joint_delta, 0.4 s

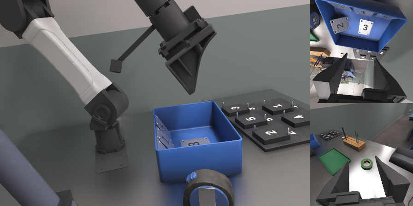R joints -59 14 129 71 20 48, 309 -385 133, 71 64 -28, 69 -72 9, 75. L joints 27 -36 126 61 98 15, 237 224 148, 50 -10 -86, 18 98 -1, 75. Camera 99 -251 293, 14 93 -34, 97 -19 -12

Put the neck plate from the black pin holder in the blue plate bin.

L502497492518507504500
